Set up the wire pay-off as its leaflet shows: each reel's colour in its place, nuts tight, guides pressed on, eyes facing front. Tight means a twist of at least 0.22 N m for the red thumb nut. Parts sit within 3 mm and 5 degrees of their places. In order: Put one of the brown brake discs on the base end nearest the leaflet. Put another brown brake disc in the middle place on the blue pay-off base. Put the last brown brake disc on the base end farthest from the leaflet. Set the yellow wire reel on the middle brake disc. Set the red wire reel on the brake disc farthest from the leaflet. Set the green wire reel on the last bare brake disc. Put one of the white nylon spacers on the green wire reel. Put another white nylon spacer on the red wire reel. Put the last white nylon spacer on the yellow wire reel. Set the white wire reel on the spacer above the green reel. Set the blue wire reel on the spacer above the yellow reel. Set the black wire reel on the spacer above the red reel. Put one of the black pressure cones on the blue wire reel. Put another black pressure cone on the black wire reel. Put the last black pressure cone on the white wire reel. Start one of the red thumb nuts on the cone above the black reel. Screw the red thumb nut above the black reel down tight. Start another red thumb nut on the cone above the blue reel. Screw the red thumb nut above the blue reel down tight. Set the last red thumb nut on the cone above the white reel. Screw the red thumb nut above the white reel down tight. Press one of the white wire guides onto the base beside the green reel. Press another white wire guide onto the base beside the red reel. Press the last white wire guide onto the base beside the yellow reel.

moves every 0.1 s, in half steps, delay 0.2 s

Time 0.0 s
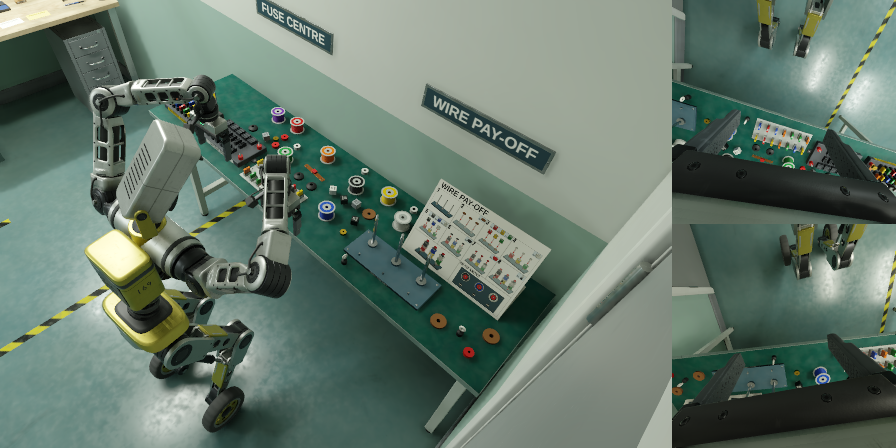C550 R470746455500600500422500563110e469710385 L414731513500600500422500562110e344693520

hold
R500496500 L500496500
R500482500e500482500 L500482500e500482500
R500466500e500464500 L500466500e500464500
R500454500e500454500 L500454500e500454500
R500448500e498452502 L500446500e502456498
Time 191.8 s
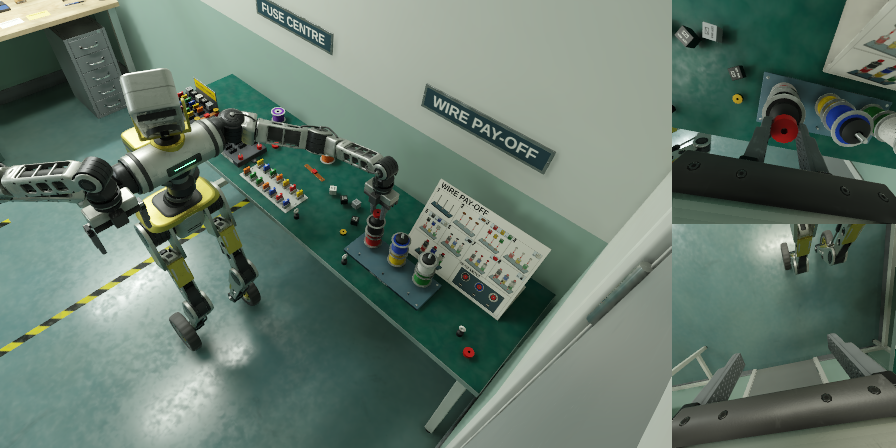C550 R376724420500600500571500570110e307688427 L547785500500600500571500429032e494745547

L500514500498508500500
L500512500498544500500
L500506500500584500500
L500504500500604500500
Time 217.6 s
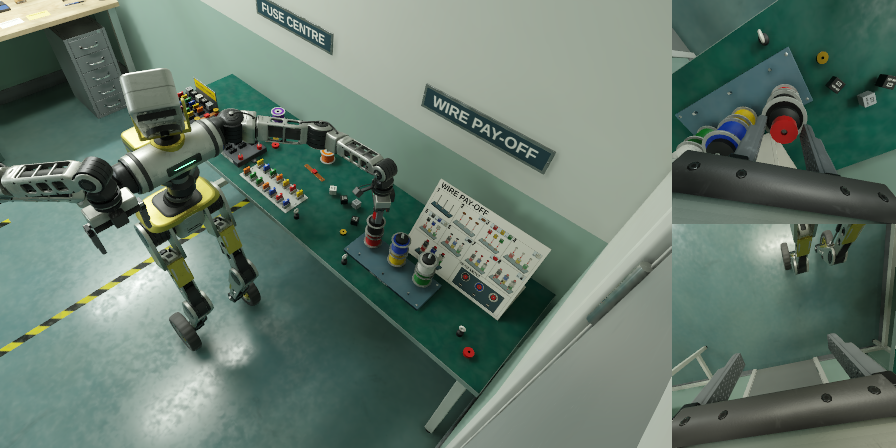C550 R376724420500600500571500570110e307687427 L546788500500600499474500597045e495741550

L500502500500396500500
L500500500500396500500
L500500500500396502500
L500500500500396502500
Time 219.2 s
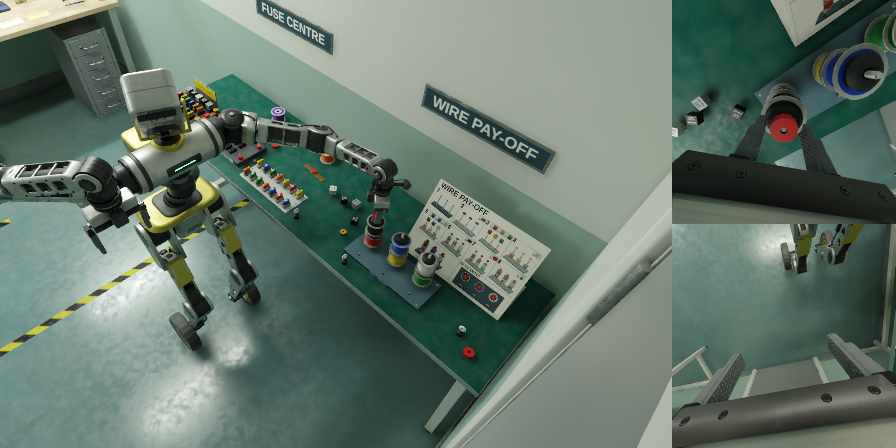C550 R376724420500600500571500570110e307688427 L546788500500600499518499402045e494745549

L500500500500478500500
hold
L500500500500500500460
L500500500500500500460
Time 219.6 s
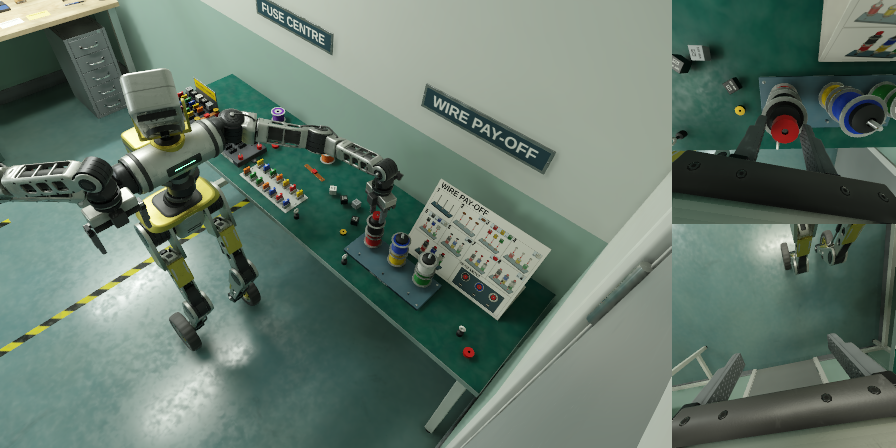C550 R376724420500600500571500570110e307688427 L546788500500600499552499415045e494746549

L500500500500500500460
L500500502502500500490
L500500502502508500490
L500500502500546500490
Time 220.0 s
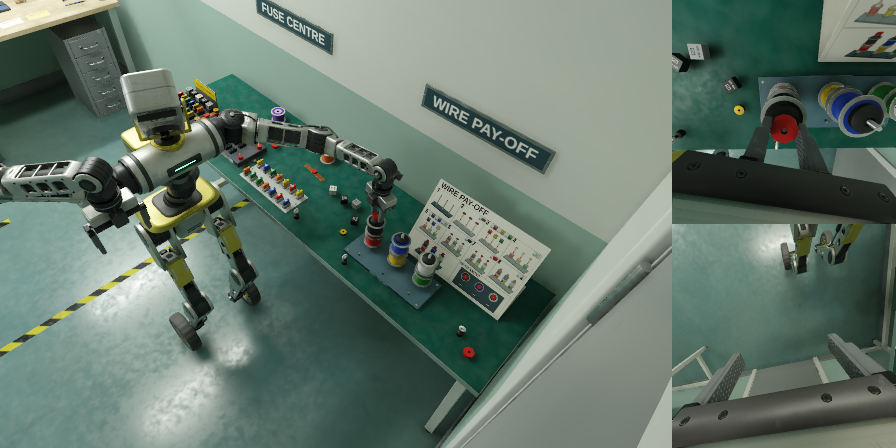C550 R376724420500600500571500570110e307688427 L547788500500600499552499415032e494746549

L500500502500586500500
L500500500500604500500
L500500500500608500500
L500500500500610498500
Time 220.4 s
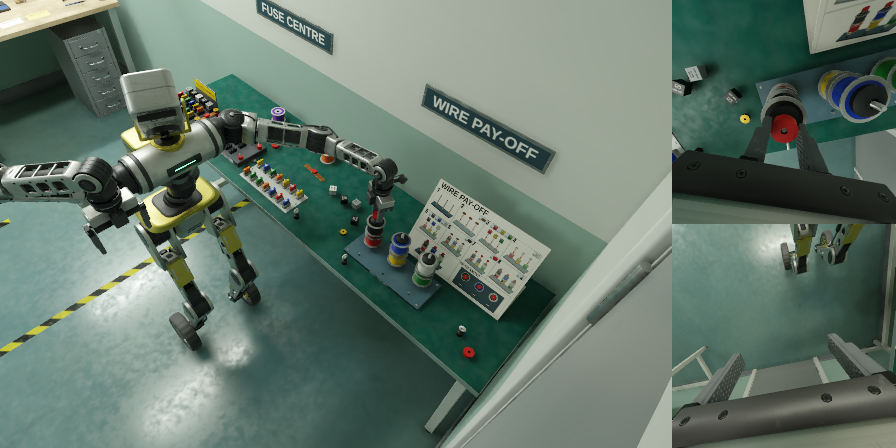C550 R376724420500600500571500570110e307688427 L547788500500600499513499401032e494745549

L500500500500610498500
L500500500500610498500
L500500500500610498500
L500500498500610498500
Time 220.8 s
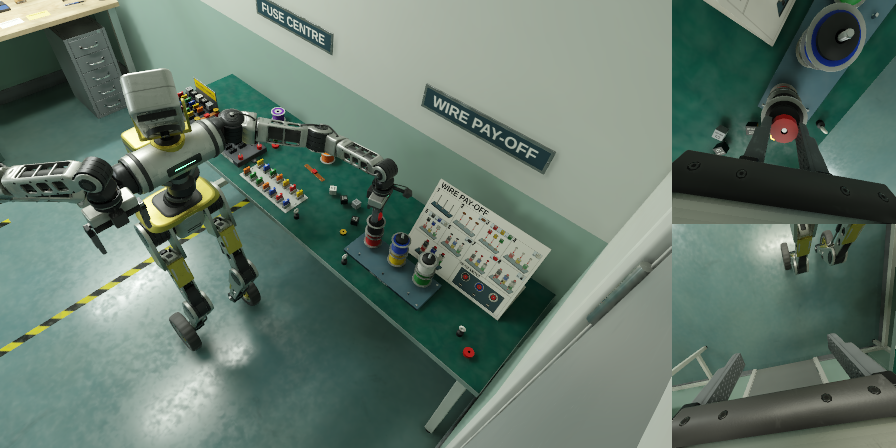C550 R376724420500600500571500570110e307688427 L547788500500600500437499422032e494744549

L500500498500610498500
L498500498500610498500
L498500498498610498500
L498500498498610498500
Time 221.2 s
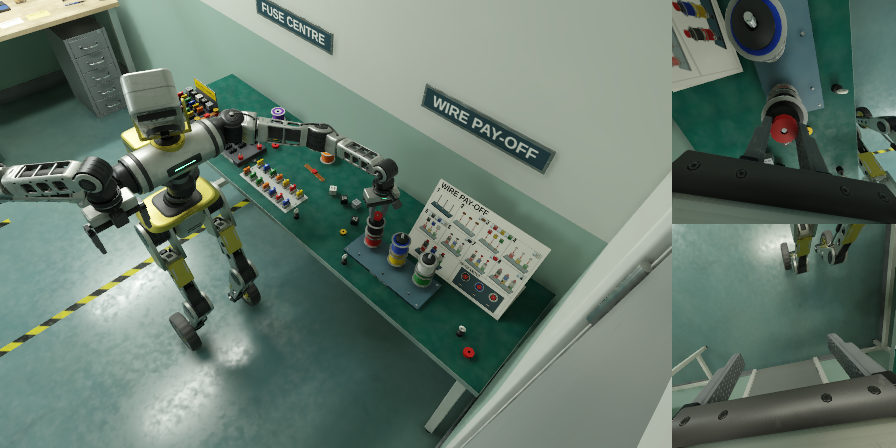C550 R376724420500600500571500570110e307688427 L547788501500600500400500502032e495743549

L498500498500610500500
L498500498500610500500
L496500498500610498500
L496500498498610498500
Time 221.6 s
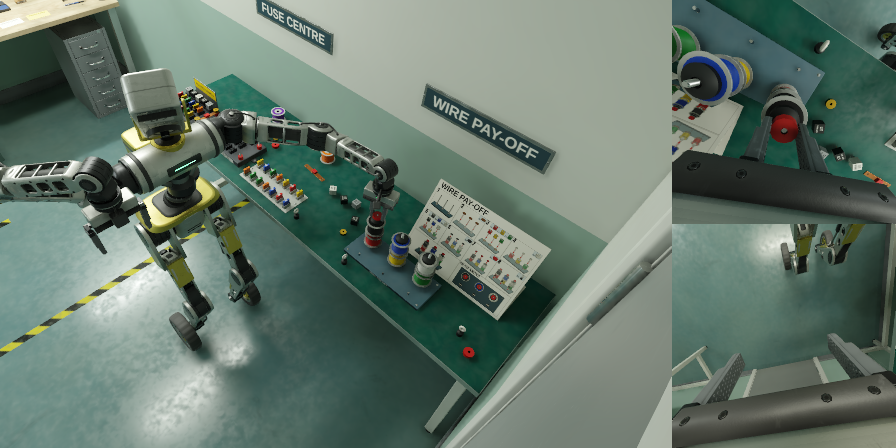C550 R376724420500600500571500570110e307688427 L547788500500600500425500566032e495742549

L496498500498606500500
L496498500500578500500
L496500500500546500500
L498500500500522500500
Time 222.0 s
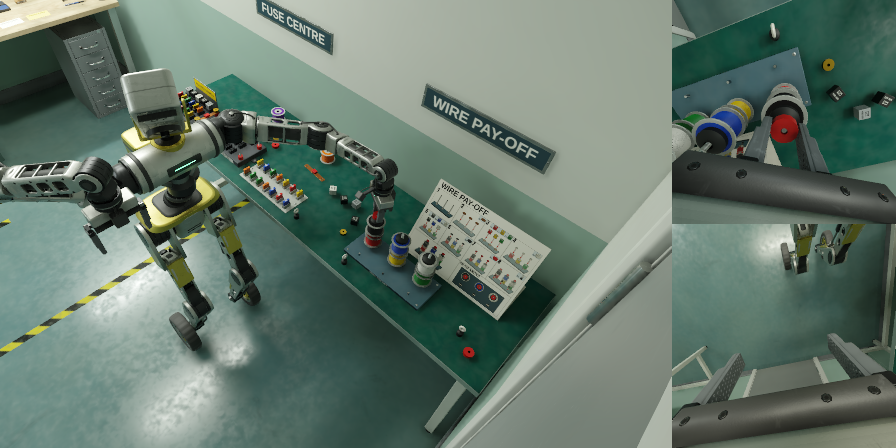C550 R376724420500600500571500570110e307688427 L547788500500600500495500600033e495741550

hold
L500500500500504500500
hold
hold
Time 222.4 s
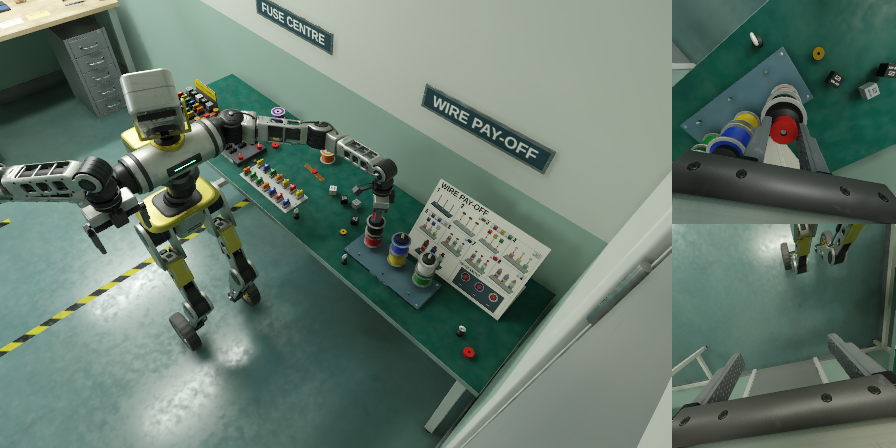C550 R376724420500600500571500570110e307688427 L546788500500600499504501600033e495741550

L500500500500522500500
L500500500500540500500
L500500500500538500500
L500500500500528500500
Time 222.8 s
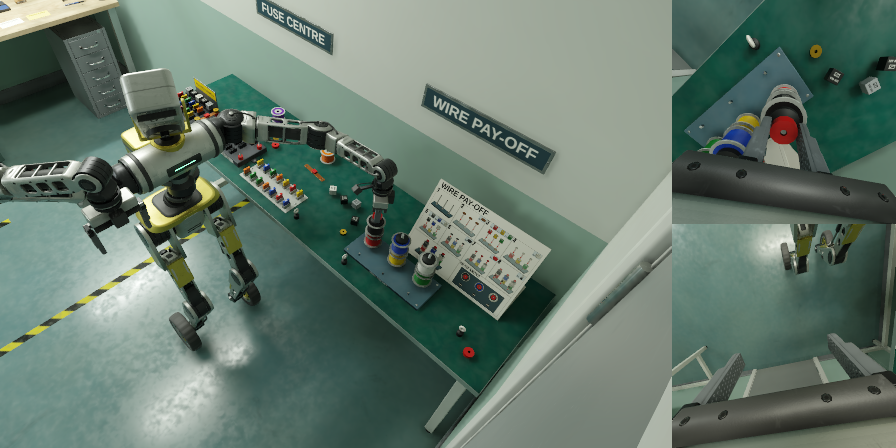C550 R376724420500600500571500570110e307688427 L546788500500600500518500598034e495741550

L500500500500516500500
hold
hold
L500500500500500500515
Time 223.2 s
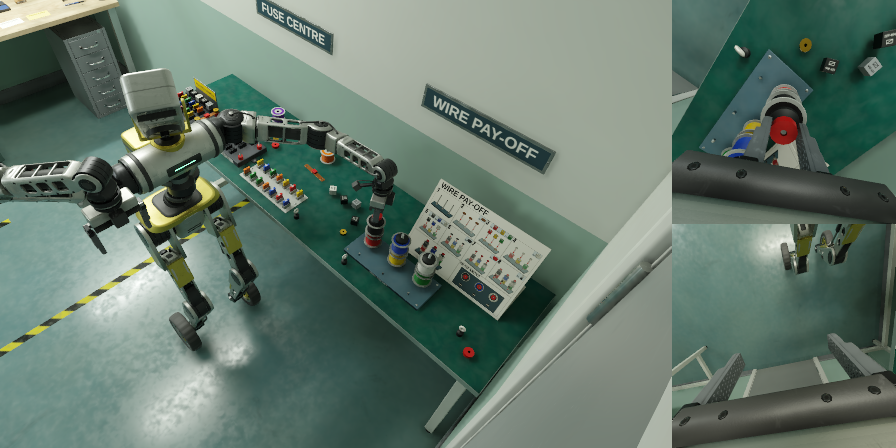C550 R376724420500600500571500570110e307688427 L546788500500600500530500595033e495741550

hold
hold
hold
L500496498
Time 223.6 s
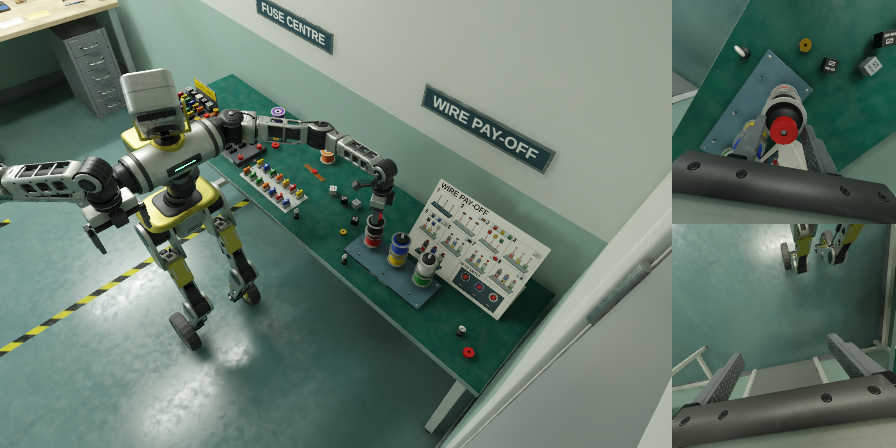C550 R376724420500600500571500570110e307688427 L546788500500600500531500595048e495741550

L494474494
L485456491502498500503
L456466497500486500500
L433490514500472500500
L431512550500460500500
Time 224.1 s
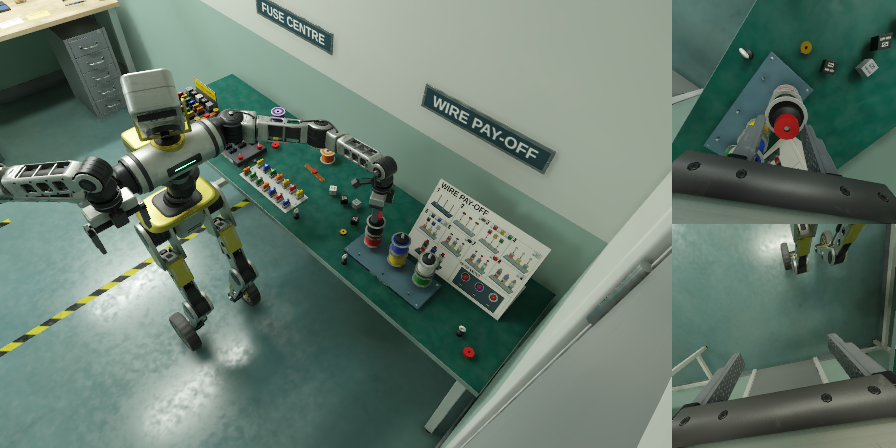C550 R376724420500600500571500570110e307688427 L544782499500600500529500596051e495739552

L439524580500454500500
L444528597500450502500
L446528599500450502500
L446528597500450502500
